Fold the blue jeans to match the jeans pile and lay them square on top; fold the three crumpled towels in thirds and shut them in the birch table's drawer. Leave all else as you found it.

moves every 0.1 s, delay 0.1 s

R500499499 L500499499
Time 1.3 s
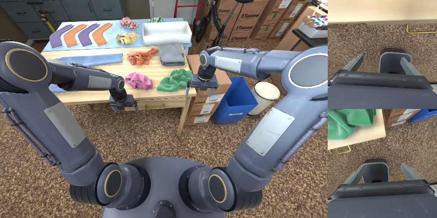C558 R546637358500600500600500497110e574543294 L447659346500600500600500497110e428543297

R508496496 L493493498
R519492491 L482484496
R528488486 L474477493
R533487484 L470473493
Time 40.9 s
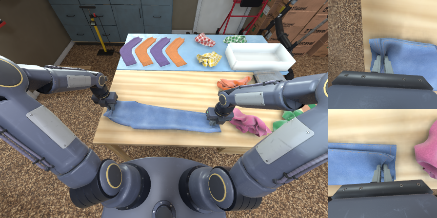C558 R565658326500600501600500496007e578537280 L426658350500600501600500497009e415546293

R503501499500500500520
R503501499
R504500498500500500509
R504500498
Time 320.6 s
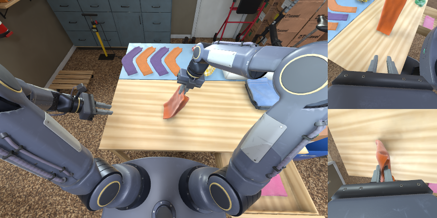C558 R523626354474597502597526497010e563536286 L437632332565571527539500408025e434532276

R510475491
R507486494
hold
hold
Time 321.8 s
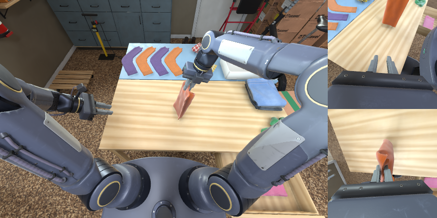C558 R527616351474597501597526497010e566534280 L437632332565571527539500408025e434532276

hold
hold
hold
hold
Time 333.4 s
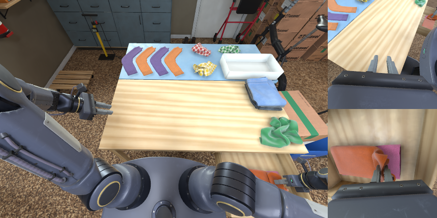C558 R653703260475597501597525497009e625595217 L437632332565571527539500408025e433532277

hold
hold
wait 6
R502499500499500499500
R505499499
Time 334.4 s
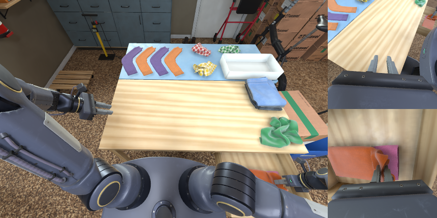C558 R654704260477597501597523497009e626596217 L437632332565571527539500408025e433532277

R507498499
R507498500
R504499500500500499500
hold
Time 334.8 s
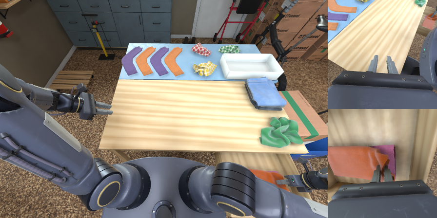C558 R657704260477597501597523497009e626597218 L437632332565571527539500408025e433532277

hold
R500499499500501500510
R501500499500501500514
R501500500
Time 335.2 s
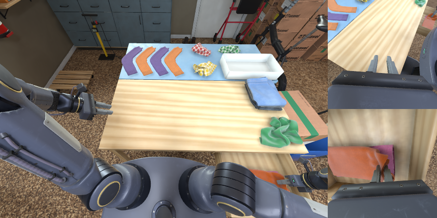C558 R657704260478597501597522496009e626597218 L437632332565571527539500408025e433532277

R501500500500500500526
R502499499
R502499499500500500517
hold
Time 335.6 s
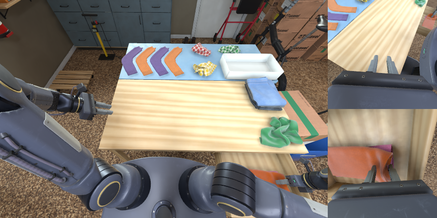C558 R658704260478597501597522496042e627598218 L437632332565571527539500408025e433532277

R501500499
hold
hold
R499499500
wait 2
R508499500500499499500
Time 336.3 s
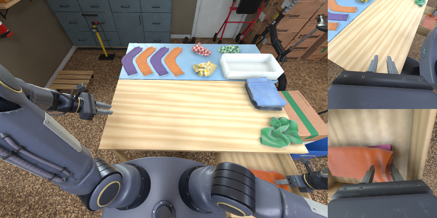C558 R659704260478597501597522496046e627598218 L437632332565571527539500408025e433532277

R515499500500499498500
R516495500501500497500
R513490499501500497500
R508482499500500498500
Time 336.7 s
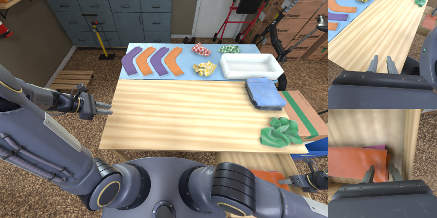C558 R664704260480598501598520497046e627599219 L437632332565571527539500408025e433532277

R503476500500500498500
R500474500
R499474499501500499500e494480498
R498474501502500499500e493479498
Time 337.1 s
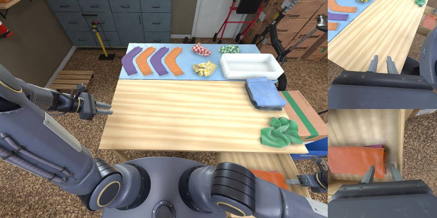C558 R666695259483599501598517497046e626593218 L437632332565571527539500408025e433532277

R498474501503500499500
R497476501503500499500
R496476501503500499500
R495478501502500499500
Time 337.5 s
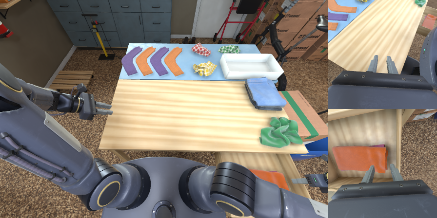C558 R666685260484599504599516497046e622585217 L437632332565571527539500408025e433532277

R495479501502501499500
R495480501502500499500
R496482501502500499500
R497489500
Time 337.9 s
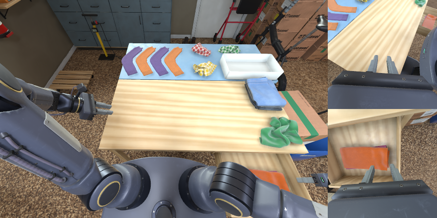C558 R664674261486599508599514498046e618578215 L437632332565571527539500408025e434532277

hold
hold
hold
R498486509500500499497
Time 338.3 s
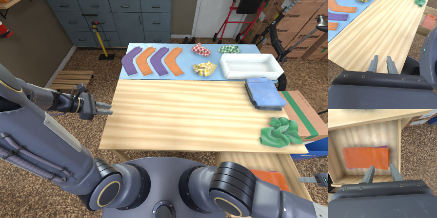C558 R663672261487599509599513497046e617576214 L437632332565571527539500408025e433532277

R496472519499500498494
R495467526498500498500
R495471528498500498492
R495477533498500497500
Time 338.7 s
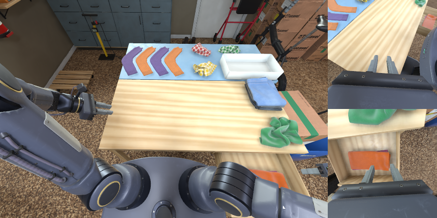C558 R662661269489599507599511497040e615570218 L437632332565571528539500408025e434532277

R494481538498500497500
R494486542498500498500
R495489545497500499497
R495492546497500498500e511502533
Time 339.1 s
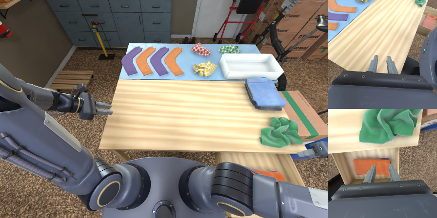C558 R660654285493600504600507497038e617565228 L437632332565571528539500408025e434532277

R494495547498500498500e510504533
R494500543499500497500
R495504541500500497500
R496507538500500497500
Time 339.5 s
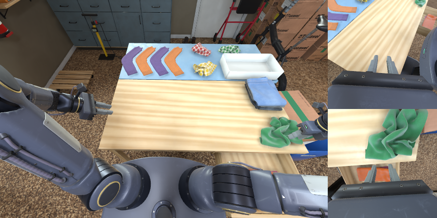C558 R658652307496600500600504497035e621567242 L437632332565571527539500408025e433532276

R496508533500500497500
R497505519
R498500505501500499500
hold
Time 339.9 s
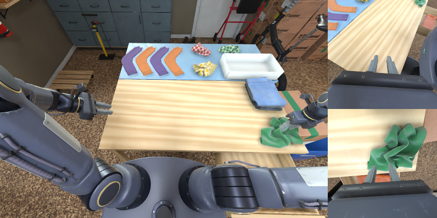C558 R657655319499600500600501497035e625572251 L437632332565571527539500408025e433532276

hold
hold
hold
R503503510500499499500
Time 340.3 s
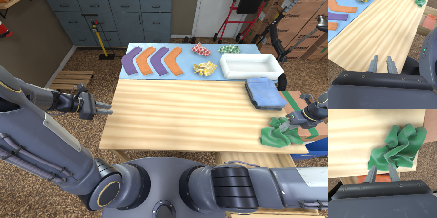C558 R657655318500600500600500497035e625572251 L437632332565571527539500408025e433532276

R507507520500498497500
R508511525500497496500
R508513524500497496500
R507517521500497497500
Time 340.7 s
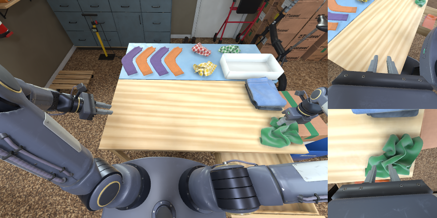C558 R660659327503600500600497500035e627577257 L437632332565571527539500408025e433532276

R506519519500497497500
R506521515500497497500
R504519511501497497500e506520509
R502512506e504514503
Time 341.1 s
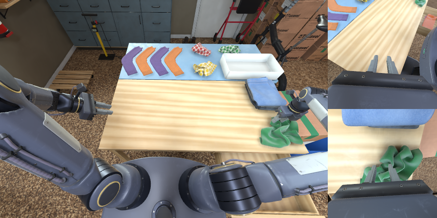C558 R663669335507600500600493505035e629585266 L437632332565571527539500408025e433532276

Re501504500
hold
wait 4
R499498498
hold
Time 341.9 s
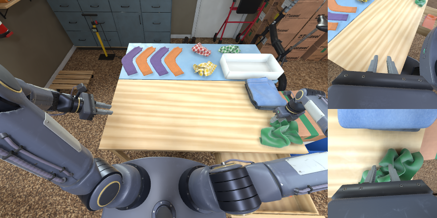C558 R663671336508600501599491505035e630589266 L437632332565571527539500408025e433532276

hold
hold
R499505501500496500500
R499511501500493500500
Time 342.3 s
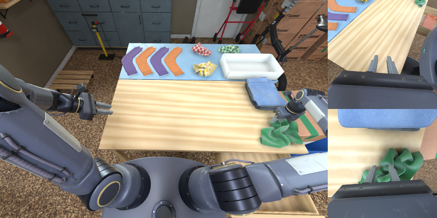C558 R663671336508600501600491505035e630588266 L437632332565571527539500408025e433532276

R499513501500492499500
R499512500500493499500
R498512500500496500500
R499512499
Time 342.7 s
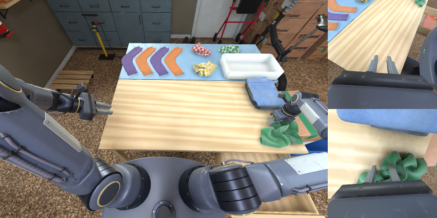C558 R663677337509600502598491517035e631592267 L437632332565571527539500408025e433532276

R499507499
R499502499500500500500
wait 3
R500501499
hold
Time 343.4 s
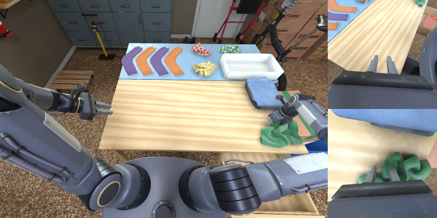C558 R663680337509600501598491517035e632594267 L437632332565571527539500408025e434532276

R499501500
R499501500
hold
R500502499
hold
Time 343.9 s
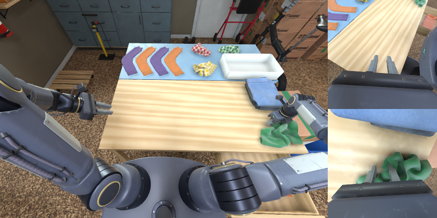C558 R663680337509600501598491517035e632594267 L437632332565571527539500408025e434532277

R499501499500500500496
R499501499
R500502499500500500492
R501502500
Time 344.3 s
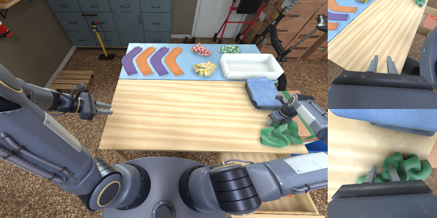C558 R663680337509600501598490517035e632594267 L437632332565571527539500408025e434532277

R501501500500499500495
R501501499500499499500
R502501499501500499496
R502501499501500499500
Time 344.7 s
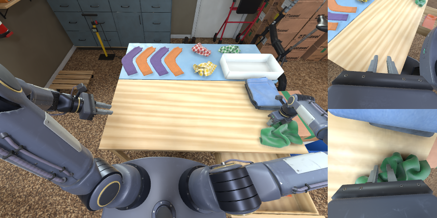C558 R664680337511599502598489518020e632594268 L437632332565571527539500408025e434532277

R501502499500500499496
R502501499500500499500
R502501499500500499495
R502502499
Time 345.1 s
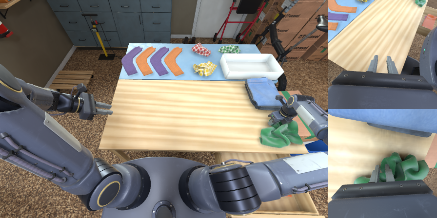C558 R665681337512599502598487518016e632594267 L437632332565571527539500408025e434532277

R501502499500500499497
R502502499
R502502499500500499497
hold
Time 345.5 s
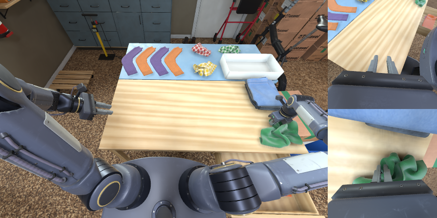C558 R666681338514599502597485518004e632594268 L437632332565571527539500408025e434532277

R501502499500500499500
hold
hold
R500501498500500500490
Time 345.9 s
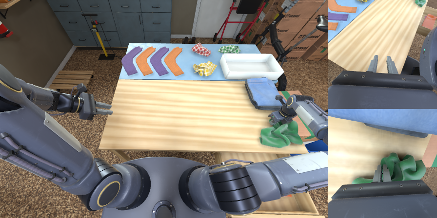C558 R666681338516599503597484518004e632594268 L437632332565571527539500408025e434532277

R500502498
hold
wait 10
R499490497500503501500
R497477495499505501500
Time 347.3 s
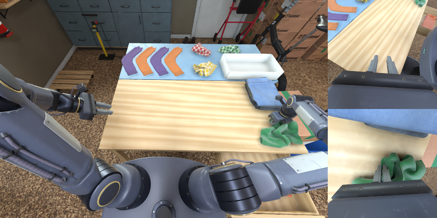C558 R666681338516599503597484518003e632594267 L437632332565571527539500408025e434532277

R495469494499506501500
R493468494499506501500
R492467493500506502500
R491467493500506502500
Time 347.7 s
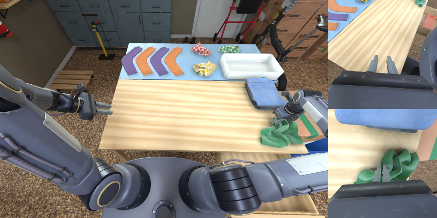C558 R664669336514599500598486509003e630587265 L437632332565571527539500408025e433532276

R490468492501507503500
R487467491502508504500
R485466490502508504500
R484465489502508505500
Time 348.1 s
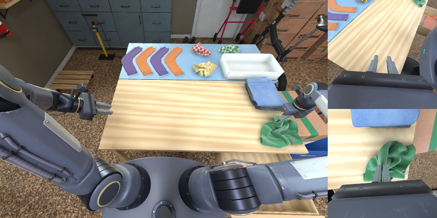C558 R661657333511599500599489500003e627578260 L437632332565571527539500408025e433532276

R483466488502508505500
R481467488502508505500
R480468488502508505500e485476487
R478468488502509505500
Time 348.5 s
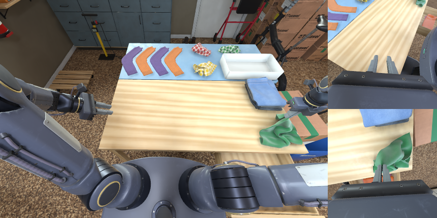C558 R653641328504600503599497487003e623568254 L437632332565571527539500408025e433532276

R476471487502510505500
R473472485502511506500
R470473484502511506500
R467474483501512506500
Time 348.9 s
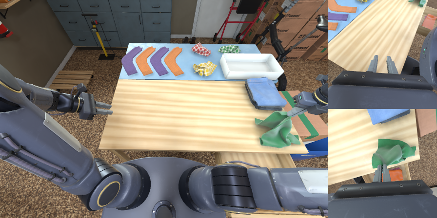C558 R644629323498600506596503474003e614557247 L437632332565571527539500408025e434532276

R465475484501512507500
R463475485502512507500
R463477488502512506500e463475490
R463478491501512506500e476487485
